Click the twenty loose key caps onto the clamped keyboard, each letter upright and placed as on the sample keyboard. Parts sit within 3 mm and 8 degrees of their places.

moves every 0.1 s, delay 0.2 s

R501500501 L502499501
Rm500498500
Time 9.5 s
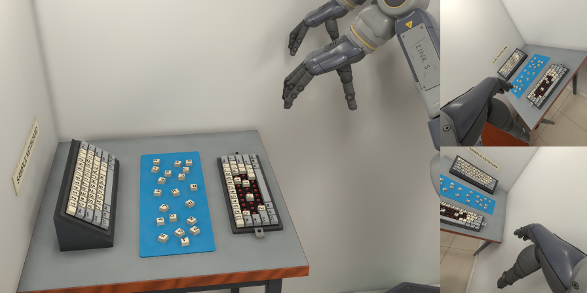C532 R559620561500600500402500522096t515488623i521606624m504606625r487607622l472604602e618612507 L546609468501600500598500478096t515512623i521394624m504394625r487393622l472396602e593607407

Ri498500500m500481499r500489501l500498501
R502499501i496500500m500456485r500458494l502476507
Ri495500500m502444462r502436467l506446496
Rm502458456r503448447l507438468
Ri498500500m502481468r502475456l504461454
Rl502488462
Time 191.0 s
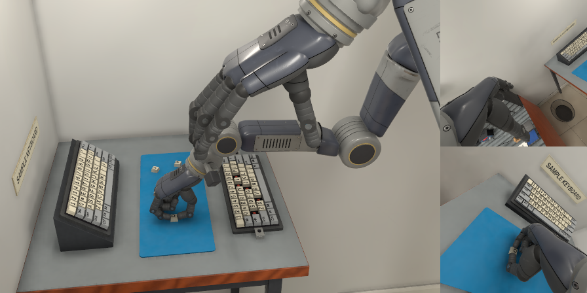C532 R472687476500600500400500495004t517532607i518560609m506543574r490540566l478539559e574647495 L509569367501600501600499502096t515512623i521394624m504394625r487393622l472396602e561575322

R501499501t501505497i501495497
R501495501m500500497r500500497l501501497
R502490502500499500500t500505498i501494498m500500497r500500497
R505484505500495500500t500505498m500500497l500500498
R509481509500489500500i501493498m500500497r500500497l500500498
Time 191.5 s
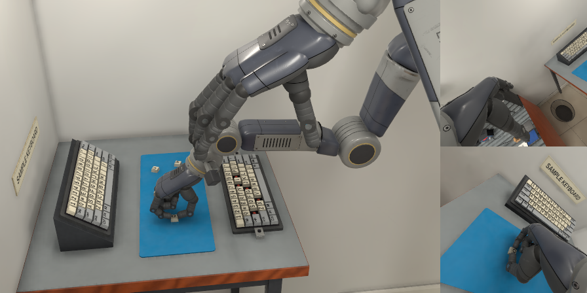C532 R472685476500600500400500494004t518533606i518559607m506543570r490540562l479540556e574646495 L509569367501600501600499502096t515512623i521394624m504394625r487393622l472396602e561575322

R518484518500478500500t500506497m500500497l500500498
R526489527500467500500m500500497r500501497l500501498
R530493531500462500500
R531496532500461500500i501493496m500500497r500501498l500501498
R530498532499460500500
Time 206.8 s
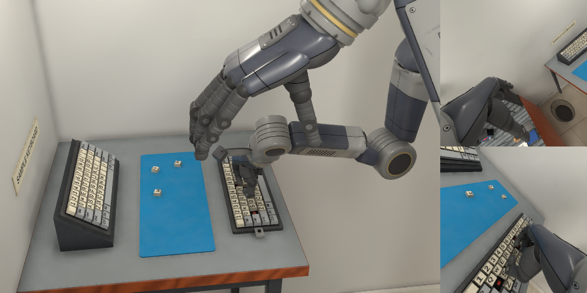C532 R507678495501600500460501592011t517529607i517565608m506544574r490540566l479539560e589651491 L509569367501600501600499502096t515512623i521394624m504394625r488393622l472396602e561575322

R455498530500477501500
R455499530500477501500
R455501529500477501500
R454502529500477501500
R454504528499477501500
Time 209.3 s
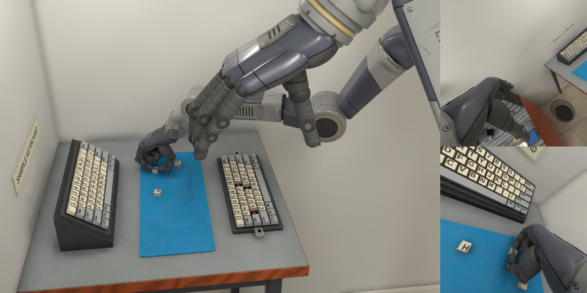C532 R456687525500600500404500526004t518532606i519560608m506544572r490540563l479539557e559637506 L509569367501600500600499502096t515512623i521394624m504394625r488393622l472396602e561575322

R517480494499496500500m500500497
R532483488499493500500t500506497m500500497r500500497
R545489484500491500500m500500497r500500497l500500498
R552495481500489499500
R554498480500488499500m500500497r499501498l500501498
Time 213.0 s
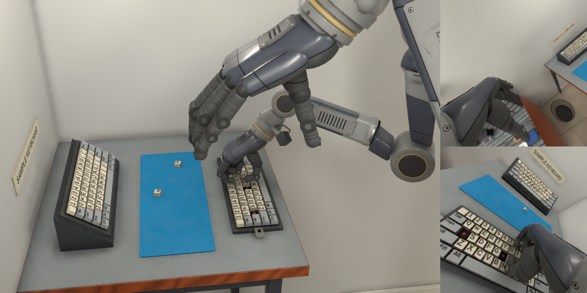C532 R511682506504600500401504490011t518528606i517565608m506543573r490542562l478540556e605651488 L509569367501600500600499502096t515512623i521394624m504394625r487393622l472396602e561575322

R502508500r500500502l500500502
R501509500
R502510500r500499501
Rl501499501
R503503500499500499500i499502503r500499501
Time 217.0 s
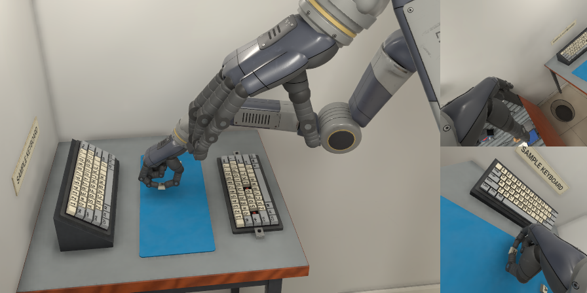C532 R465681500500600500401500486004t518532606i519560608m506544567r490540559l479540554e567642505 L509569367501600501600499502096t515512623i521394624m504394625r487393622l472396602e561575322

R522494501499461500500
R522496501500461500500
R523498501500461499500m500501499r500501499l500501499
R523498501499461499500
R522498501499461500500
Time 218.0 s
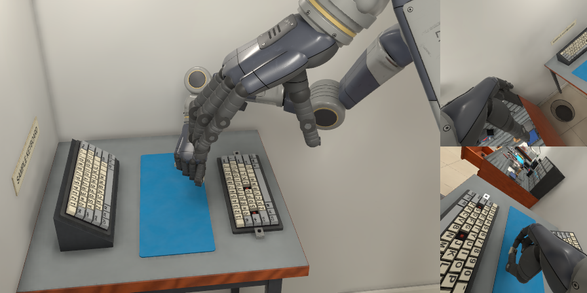C532 R488678501500600500503500400005t518532606i519560608m506545562r490543556l478541551e558632517 L509569367501600500600499502096t515512623i521394624m504394625r487393622l472396602e561575322

R522500500500462500500
R522500501500462500500
R522501501500463499500e494492505
R520501500501464500500e495487515
R521502501500464500500e497483521
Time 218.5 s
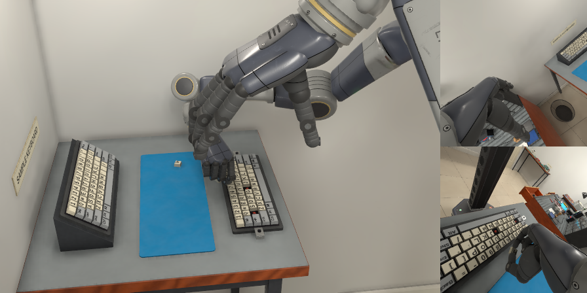C532 R500678501499600500569500428005t518532606i519560608m506545562r489543556l478541551e553628518 L509569367501600500600499502096t515512623i521394624m504394625r488393622l472396602e561575322

R522503501500463499500e497482519
R523504501500463499500e497484516
R522505501500464500500e498486514
R517506500500472500500e497487510
R511507500500482499500e495489506
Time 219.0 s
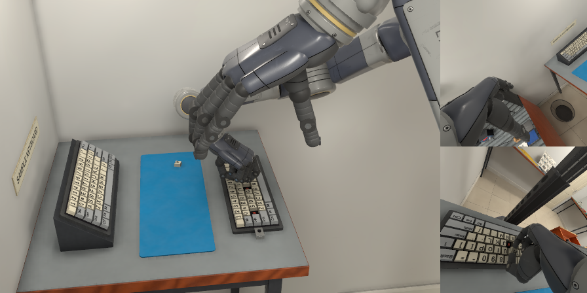C532 R511680501500600500599500489005t518532606i519560608m506545562r489543556l478541551e553620529 L509569367501600500600499502096t515512623i521394624m504394625r488393622l472396602e561575322

R505505501500491499500e496493502
R502502501
hold
hold
hold
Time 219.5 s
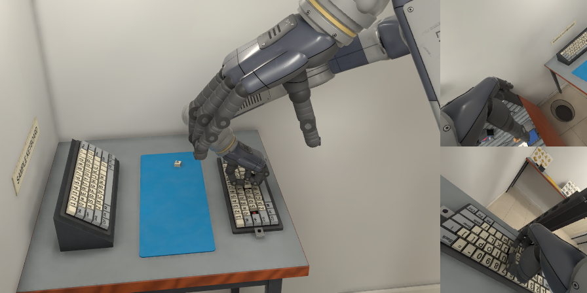C532 R515683502500600500599500513005t518532606i519560608m506545562r489543556l478541551e552617531 L509569367501600500600499502096t515512623i521394624m504394625r488393622l472396602e561575322

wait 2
R501500501e497495501
R500501501e496493502
R500502501e496494501
Re497497499
hold
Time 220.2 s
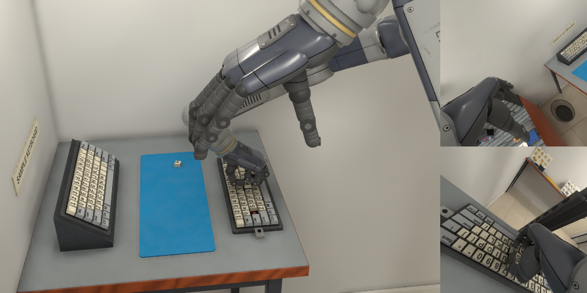C532 R515683502500600500599500513005t518532606i519560608m506545562r489543556l478541551e551615531 L509569367501600500600499502096t515512623i521394624m504394625r488393622l472396602e561575322

hold
hold
Rt500502499i500497499
Rt500499500i500499500
Rt500498500i500502500
Rt500496501i500503500
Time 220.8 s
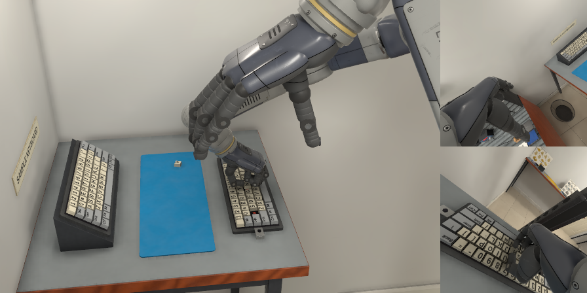C532 R515683502500600500599500513005t518532607i518560608m506545562r489543556l478541551e551614531 L509569367501600500600499502096t515512623i521394624m504394625r488393622l472396602e561575322

Rt500496501i500505500
Rt500498500m500499504r500498502l501499502
Ri499503500m500499506r500498506l501498505
Rt499501499r500500505l500499504
R500498500500500501500m500500506r500500503
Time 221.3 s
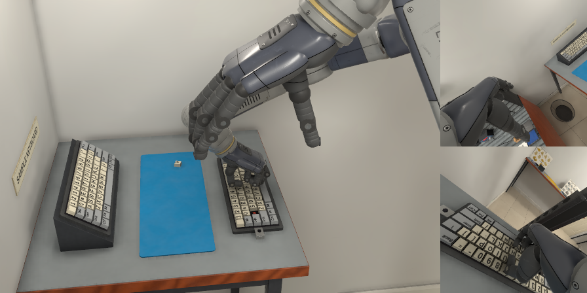C532 R515683502500600500599500513011t518528607i518564608m506545564r490541557l478541552e551614531 L509569367501600500600499502096t515512623i521394624m504394625r487393622l472396602e561575322

R499495500499500503500m500500505r500500502l500500502e500494505
R495495498499500505500m500499505r500500502e497490505
R488498496500500506500m500500502r500500502e491487500
R487502495500500505500m500500502r500500502l501500502e489488497
R493505498r500500502e493493497
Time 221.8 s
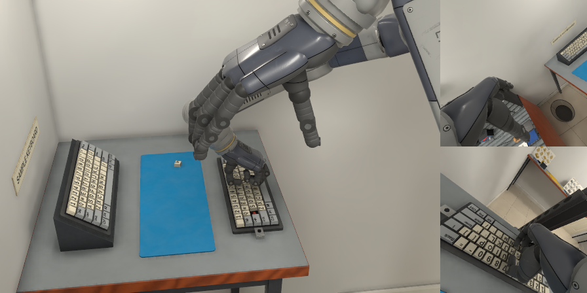C532 R512682501495600499599505513011t517529606i517566608m506544573r490541562l478540557e549611532 L509569367501600500600499502096t515512623i521394624m504394625r487393622l472396602e561575322

R499507500r500500502e497498497
R501507501l500500501e498500497
R501508501i500500501r500499501
hold
R499501501499500500500r500499501
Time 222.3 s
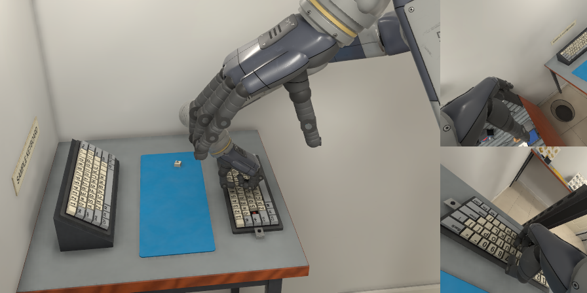C532 R510684500493600500599507513010t517529606i518564606m506544574r490541565l478540559e547609531 L509569367500600501600500502096t515512623i521394624m504394625r487393622l472396602e561575322

R499493501499500498500i499502503
R498488501500502497500i499501503
R498489502500507495500i500500501
R496492505500516495500i500499499
R491494509500526498500
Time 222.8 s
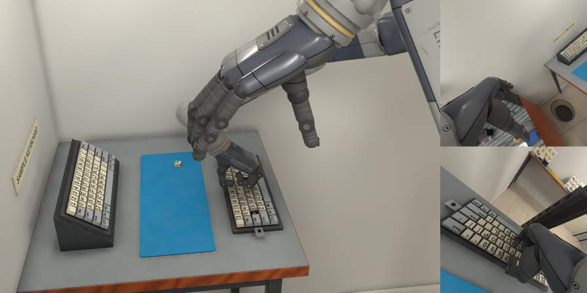C532 R508681500496600499599504510011t517529606i517566609m506544574r490540566l478540559e546608530 L509569367501600500600499502096t515512623i521394624m504394625r487393622l472396602e561575322

R488496511500533500500
R488497513500536500500e504500505
R487497513500536500500e505500506
R487497512500536501500e507502508
R488498512500536501500e509505509
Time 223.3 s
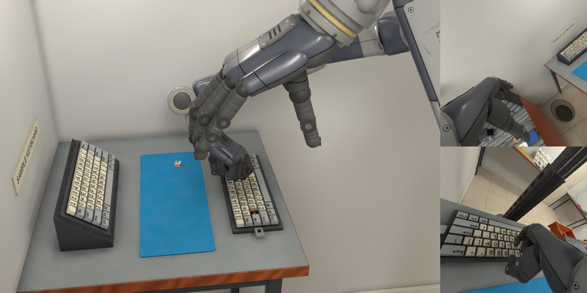C532 R503679506500600500590500456011t517529606i517565608m506544574r490540566l478540559e547608532 L509569367501600500600499502096t515512623i521394624m504394625r487393622l472396602e561575322

R487498512500536500500e512504509
R487499512500536500500e514505510
R487499512500536501500e517509510
R487499512500536501500
R488499512500537500500
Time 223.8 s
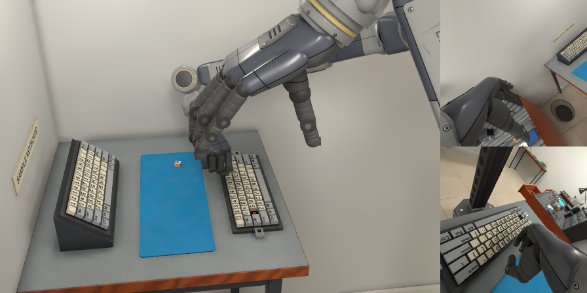C532 R495678512500600500541500409011t517529606i517565608m506544574r490540566l478540559e555612538 L509569367501600500600499502096t515512623i521394624m504394625r487393622l472396602e561575322

R488499511500537500500
R487499511500536501500
R487499511500536501500e521509508
R487500512501536500500
R487501512500536500500
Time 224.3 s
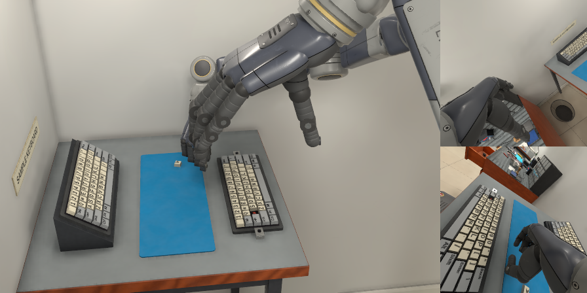C532 R487678518500600500473500404011t517529606i517565608m506544574r490540566l478540559e567618543 L509569367501600500600499502096t515512623i521394624m504394625r488393622l472396602e561575322

R487501511500536500500
R487501511500537500500
R488502511500537501500e512504502
R488503511500536501500e507503501
R487504511500536500500
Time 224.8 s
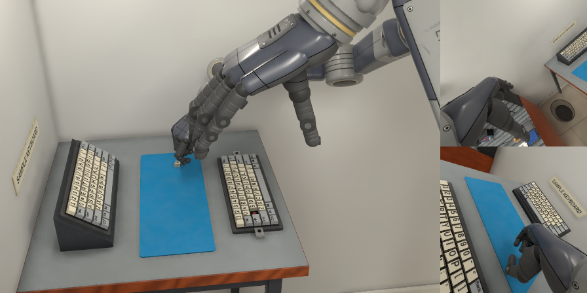C532 R479679525501600500418501443011t517529606i517565608m506544574r490540566l478540559e576622544 L509569367501600500600499502096t515512623i521394624m504394625r488393622l472396602e561575322

R487505511500537500500
R487507511500536500500
R489509509500530500500
R493511506501521500500
R498512503501511500500
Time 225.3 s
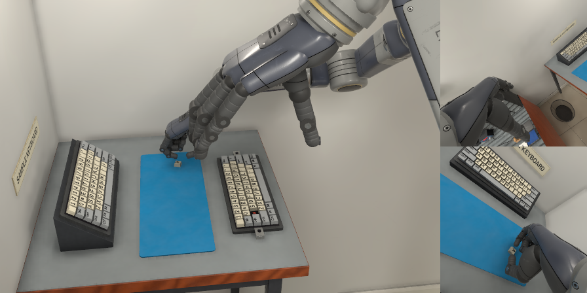C532 R471682531500600500400500506011t517529606i517565608m506544574r490540566l478540559e574625540 L509569367501600500600499502096t515512623i521394624m504394625r488393622l472396602e561575322

R500510501500504500500
R501507501
hold
hold
R501500499
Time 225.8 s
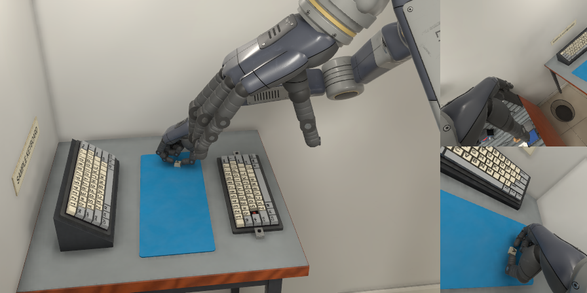C532 R470687532500600500402500521011t517529606i517565608m506544574r490540566l478540559e573627538 L509569367501600500600499502096t515512623i521394624m504394625r488393622l472396602e561575322

hold
hold
hold
Rt500505500i500495500
hold
hold
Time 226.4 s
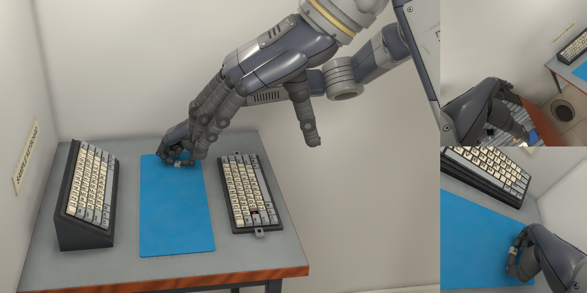C532 R470687532500600500402500521009t517530606i518564608m506544574r490540566l478540559e573627538 L509569367501600500600499502096t515512623i521394624m504394625r487393622l472396602e561575322

Ri500495500
Rt500497500i500499500
Rt501500498i501497498m500500499r500500499
Rt501503497i501496497m500500497r500500497l501500498
Rt501506497i501494497
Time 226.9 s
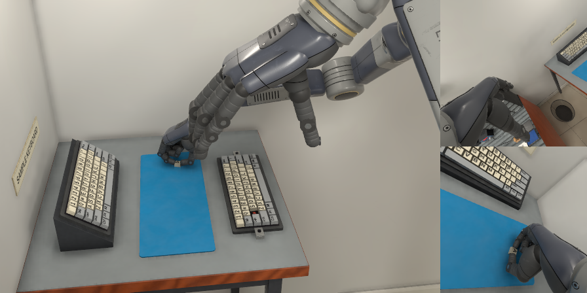C532 R470687532500600500402500521005t517531606i518560608m506544574r490540566l478540559e573627538 L509569367501600500600499502096t515512623i521394624m504394625r488393622l472396602e561575322

R501497500t500506498m500500497r500500497l501501497
R501492500i501493497m500500497r500500497
R503486498500498500500m500500497l501500498e502495506
R507483493500493501500m500500497r500500497l500500498e506494508
R515483484500484500500e513496509
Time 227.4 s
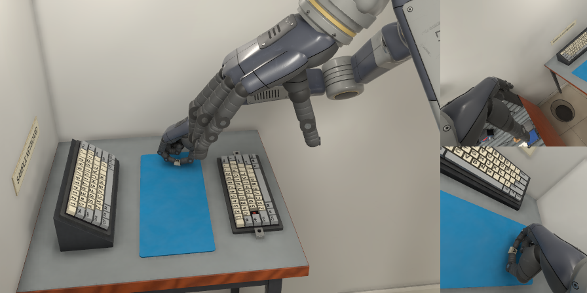C532 R470684532500600500402500520004t518532607i518559608m506544569r490540562l479540556e574627539 L509569367501600500600499502096t515512623i521394624m504394625r487393622l472396602e561575322

R525486472500472500500m500500497r500501497l500500498e518498510
R531490465500465500500e520498511
R533494462500462500500m500500497r500501498l500501498e517496509
R533497462500461500500
R533498462499461500500
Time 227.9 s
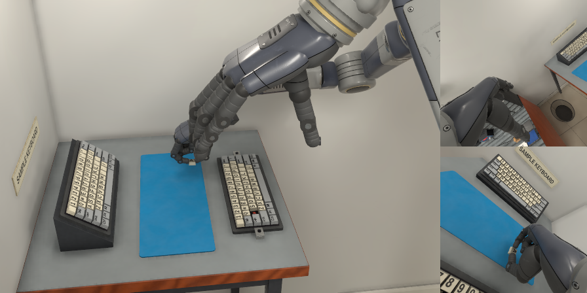C532 R483678517500600501405500469004t518532607i518559608m506544565r490541558l478540553e583625544 L509569367501600500600499502096t515512623i521394624m504394625r487393622l472396602e561575322

R533499461499461499500m500501498r500501499l500501499
R533500461500461499500
R534501461500460500500e491496501
R534501461499460500500r500501499e487496500
R533503461499461499500e483497498
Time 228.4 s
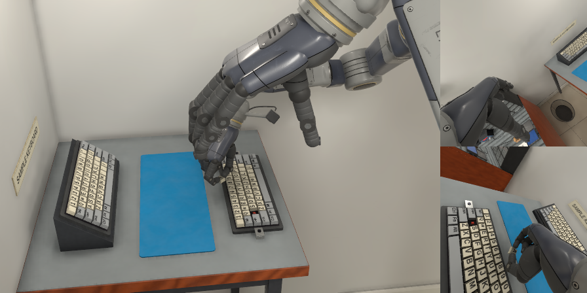C532 R501678496499600501450500413005t518532607i518559608m506545563r490542557l478542551e584624545 L509569367501600500600499502096t515512623i521394624m504394625r488393622l472396602e561575322

R532505462500462499500e479498495
R527507469500469499500e481499494
R518509480500479500500
R511508490500489500500
R505504496
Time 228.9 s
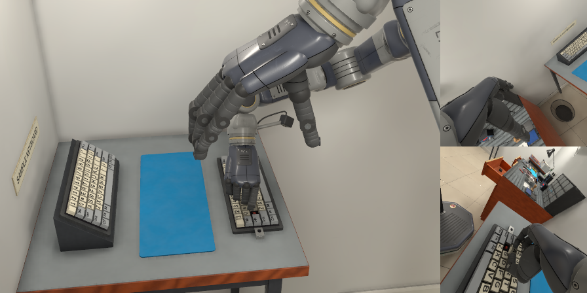C532 R516681479499600501509501400005t518532607i518559608m506545562r490542556l478542551e576623543 L509569367501600500600499502096t515512623i521394624m504394625r487393622l472396602e561575322

hold
R501500500499500500500
hold
R500499501500500500500
hold
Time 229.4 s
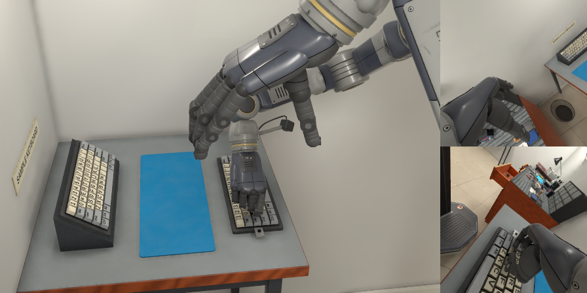C532 R517682478500600500513500401005t518532607i518559608m506545562r490542556l478542551e576624542 L509569367501600500600499502096t515512623i521394624m504394625r488393622l472396602e561575322

R501500500
hold
R502500500500498500500
R502501500500495500500
R502502500500495500500
R501502501
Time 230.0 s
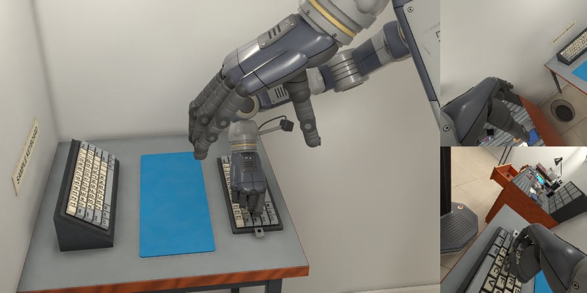C532 R517683478500600500515500401005t518532607i518559608m506545562r490542556l478542551e575624542 L509569367501600500600499502096t515512623i521394624m504394625r487393622l472396602e561575322

R501502500
hold
hold
hold
Rt500503499i501497499
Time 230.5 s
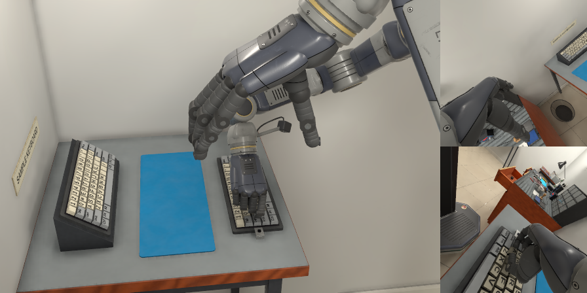C532 R517684478500600500518500402005t518532607i518559608m506545562r490542556l478542551e574624542 L509569367501600500600499502096t515512623i521394624m504394625r487393622l472396602e561575322

Rt499500500i500499500
Rt500498500i500502500
Rt500496501i499503499
Rt500495501i499504500
Rt500498500i499504500m500499503r500499502l500499502
Rt500500499m500499506r500499504l500499503
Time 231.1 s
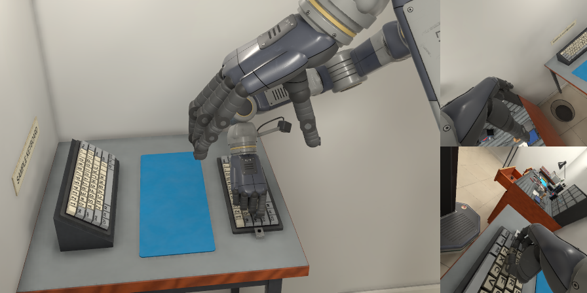C532 R517684478500600500518500402009t518530607i518562607m506545562r490542556l478542551e574624542 L509569367501600500600499502096t515512623i521394624m504394625r487393622l472396602e561575322

Rl501497504
R501497501501500500500m500500506r500499506l501499503
R500494503503500500500m500500506
R498495507504500501500r500499505l500500502
R495498514505500501500m500500503r500500502
